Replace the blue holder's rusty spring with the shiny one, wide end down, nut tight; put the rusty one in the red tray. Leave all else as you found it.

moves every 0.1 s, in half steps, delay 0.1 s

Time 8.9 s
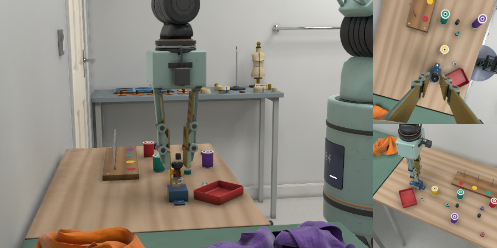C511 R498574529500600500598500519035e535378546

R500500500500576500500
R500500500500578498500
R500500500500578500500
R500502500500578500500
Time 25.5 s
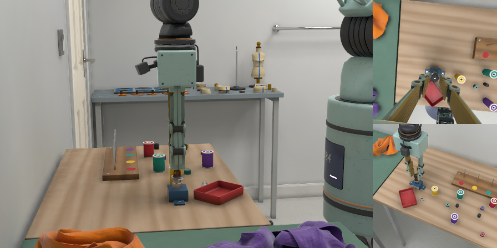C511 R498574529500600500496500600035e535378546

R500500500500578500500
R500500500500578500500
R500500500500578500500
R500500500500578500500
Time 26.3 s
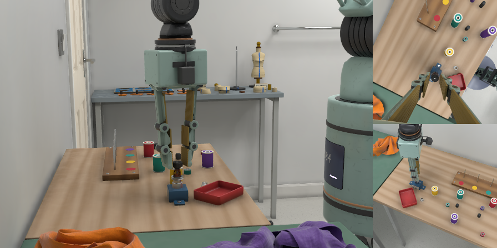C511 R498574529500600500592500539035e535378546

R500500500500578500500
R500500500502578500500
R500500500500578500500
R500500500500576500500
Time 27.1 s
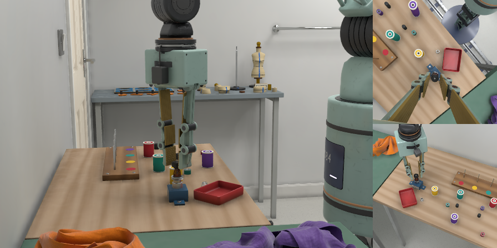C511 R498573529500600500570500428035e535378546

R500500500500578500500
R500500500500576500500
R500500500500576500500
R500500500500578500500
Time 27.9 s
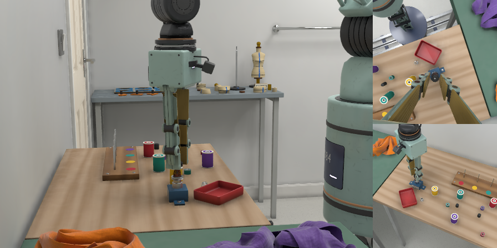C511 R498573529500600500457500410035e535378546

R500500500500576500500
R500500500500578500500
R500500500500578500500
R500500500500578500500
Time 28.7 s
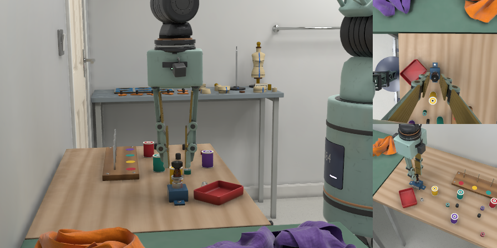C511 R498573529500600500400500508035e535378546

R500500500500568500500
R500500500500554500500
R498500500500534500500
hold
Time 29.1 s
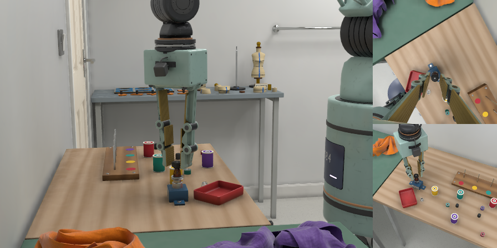C511 R498573529500600500417500556035e535378546

hold
R500500500500498500485
hold
hold
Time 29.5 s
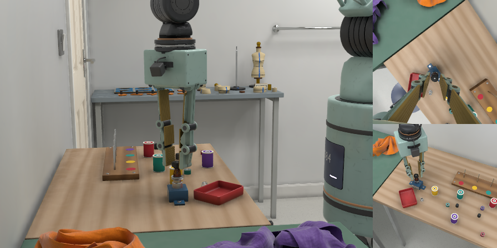C511 R498573529500600500420500560035e535378546

hold
hold
hold
R500500500500468500500
R500500500500434500500
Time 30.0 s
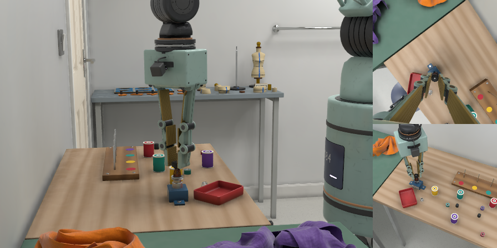C511 R498573529500600500420500560024e535378546

R500500500500422500500
R500500500500422500500
R500500500500422500500
R500500500500422500500
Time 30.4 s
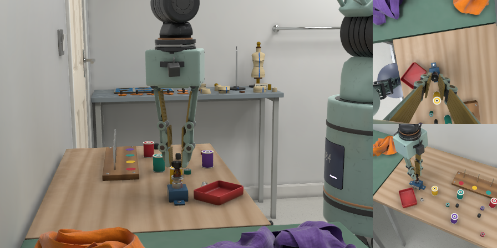C511 R498573529500600500400500509024e536378546

R500500500500422500500
R500500500500422500500
R500500500500422500500
R500500500500420500500
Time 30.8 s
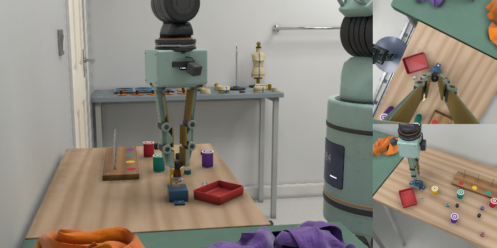C511 R498573529500600500413500451024e536378546

R500500500500422500500
R500500500500422500500
R500500500500422500500
R500500500500422500500
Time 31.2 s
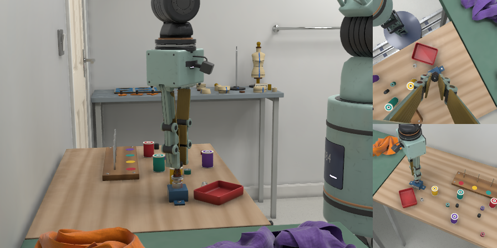C511 R498573529500600500457500410024e536378546

R500500500500422500500
R500500500500422500500
R500500500500422500500
R500500500500422500500
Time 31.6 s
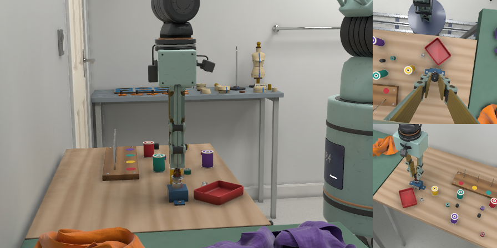C511 R498573529500600500516500401024e536378546

R500500500500422500500
R500500500500422500500
R500500500500422500500
R500500500500422500500
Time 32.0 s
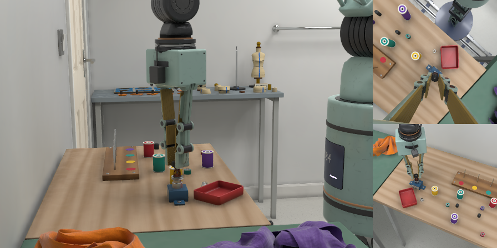C511 R498573529500600500570500428024e536378546

R500500500500422500500
R500500500500422500500
R500500500500420500500
R500500500500422500500
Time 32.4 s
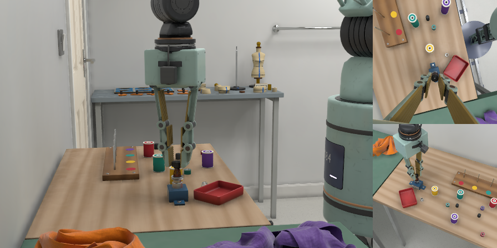C511 R498573529500600500598500481024e535378546

R500500500500422500500
R500500500500422500500
R500500500500422500500
R500500500500422500500
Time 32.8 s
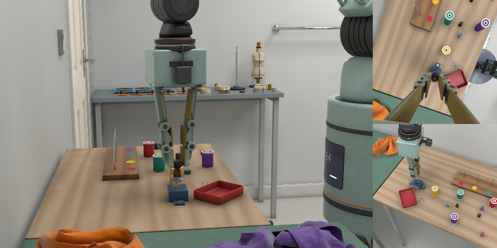C511 R498573529500600500592500540024e535378546

R500500500500422500500
R500500500500422500500
R500500500500422500500
R500500500500422500500
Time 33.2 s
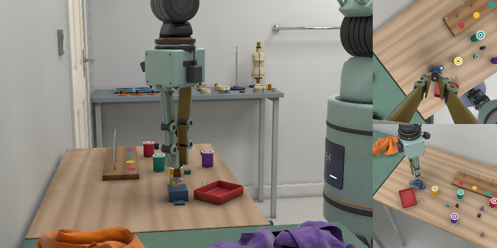C511 R498573529500600500552500585024e536378546

R500500500500422500500
R500500500500434500500
R500500500500450500511
R500500500500474500500
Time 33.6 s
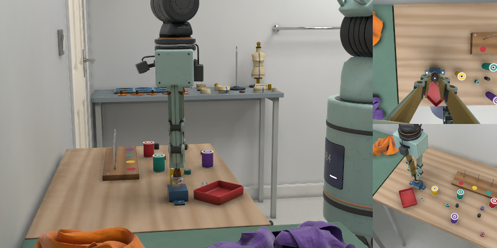C511 R498573529500600500498500600024e536378546

R500500500500500500500
R500500500500534500500
R500500500500562500500
R500500500500576500500
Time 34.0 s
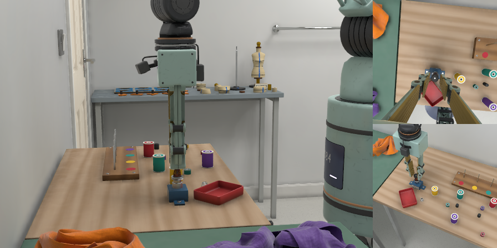C511 R498573529500600500497500600035e536378546

R500500500500578500500
R500500500500578500500
R500500500500578500500
R500500500500578500500
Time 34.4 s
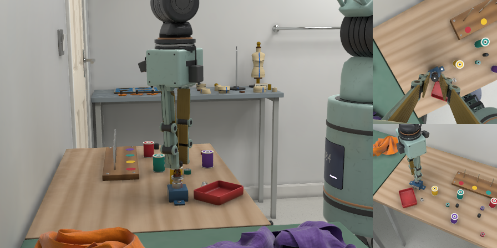C511 R498573529500600500553500585035e536378546

R500500500500578500500
R500500500500578500500
R500500500500576500500
R500500500500576500500
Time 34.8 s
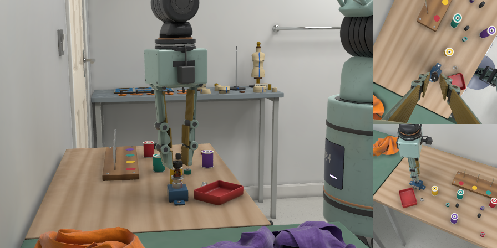C511 R498573529500600500592500539035e536378546

R500500500500578500500
R500500500500578500500
R500500500500578500500
R500500500500576500500
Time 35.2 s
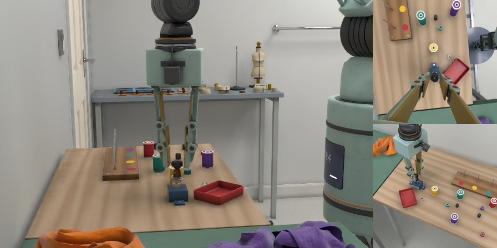C511 R498573529500600500598500480035e536378546

R500500500500576500500
R500500500500578500500
R500500500500578500500
R500500500500578500500
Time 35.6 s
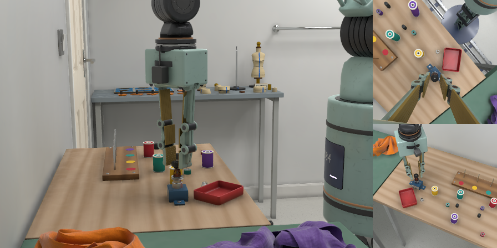C511 R498573529500600500569500428035e536378546

R500500500500578500500
R500500500500576500500
R500500500500576500500
R500500500500578500500
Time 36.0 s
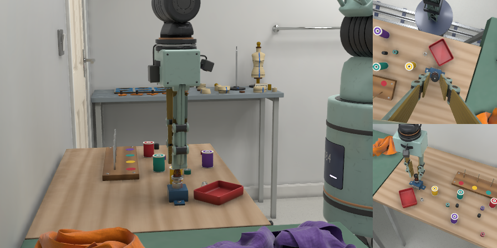C511 R498573529500600500517500401035e536378546

R500500500500578500500
R500500500500578500500
R500500500500578500500
R500500500500576500500
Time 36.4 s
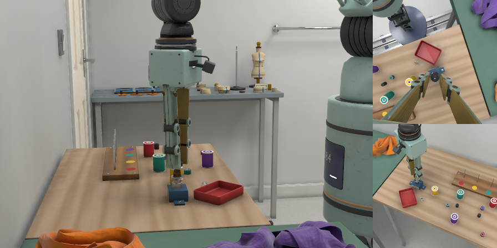C511 R498573529500600500457500410035e536378546

R500500500500576500500
R500500500498578500500
R500500500498578500500
R500500500500578500500
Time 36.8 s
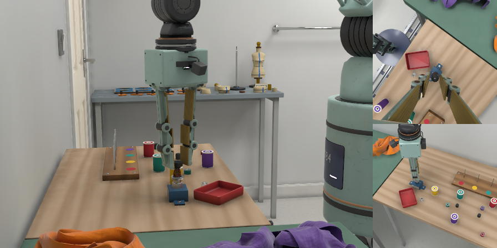C511 R498573529500600500414500450035e536378546

R500500500500578500500
R500500500500576500500
R500500500500576500500
R500500498500578500500
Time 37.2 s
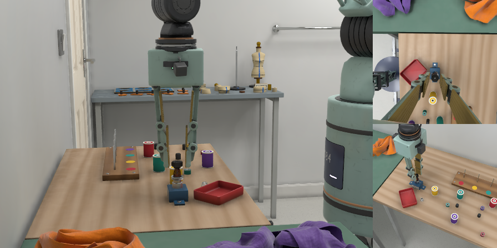C511 R498573529500600500400500507035e536378546

R500500500500568500500
R500500500500552500500
R498500500500532500500
R500500500500514500500
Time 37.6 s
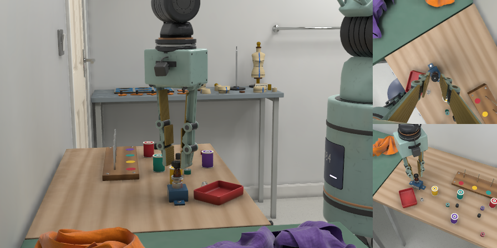C511 R498573529500600500417500555035e536378546

hold
R500500500500498500485
hold
hold
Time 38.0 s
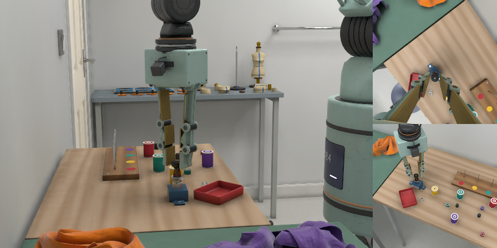C511 R498573529500600500420500560035e536378546

hold
hold
hold
R500500500500466500495
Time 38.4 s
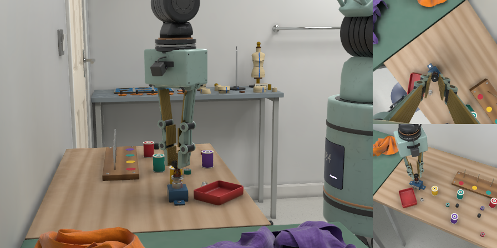C511 R498573529500600500420500560024e536378546

R500500500500434500500
R500500500500422500500
R500500500500422500500
R500500500500422500500
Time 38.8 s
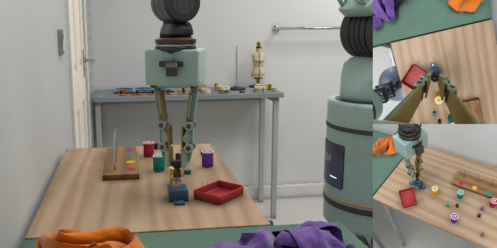C511 R498573529500600500401500516024e536378546

R500500500500422500500
R500500500500422500500
R500500500500422500500
R500500500500422500500
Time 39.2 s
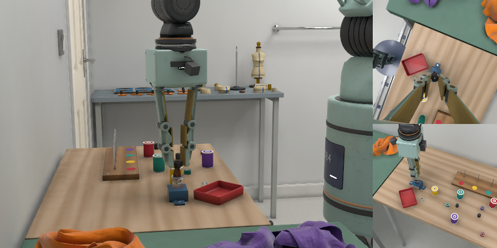C511 R498573529500600500410500457024e536378546

R500500500500422500500
R500500500500422500500
R500500500500422500500
R500500500500422500500
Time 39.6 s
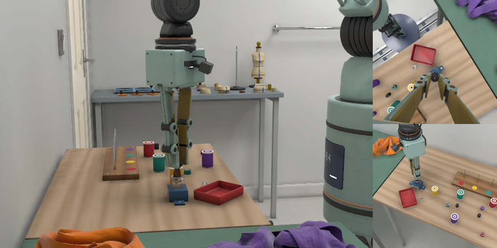C511 R498573529500600500450500413024e536378546

R500500500500422500500
R500500500500422500500
R500500500500422500500
R500500500500422500500
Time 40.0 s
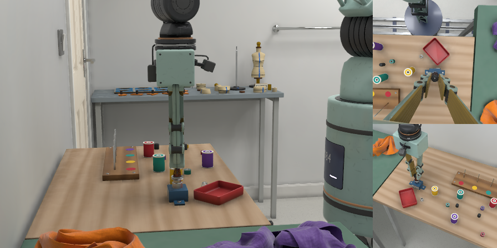C511 R498573529500600500509500400024e536378546

R500500500500422500500
R500500500500422500500
R500500500500422500500
R500500500500422500500
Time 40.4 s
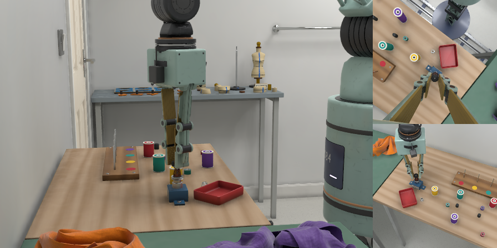C511 R498573529500600500564500423024e536378546

R500500500500422500500
R500500500500422500500
R500500500500422500500
R500500500500422500500
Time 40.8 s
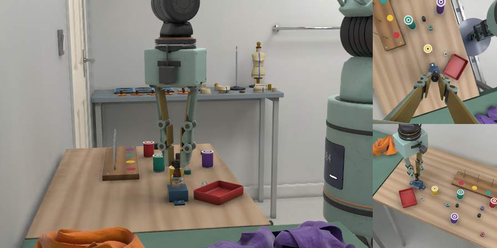C511 R498573529500600500596500474024e536378546

R500500500500422500500
R500500500500422500500
R500500500500422500500
R500500500500422500500
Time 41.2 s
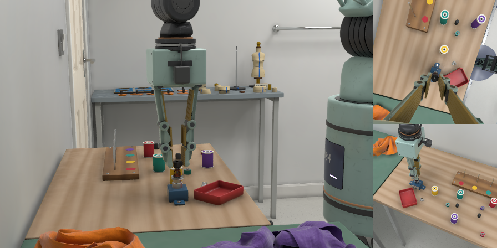C511 R498573529500600500594500533024e536378546

R500500500500422500500
R500500500500422500500
R500500500500420500500
R500500500500420500500
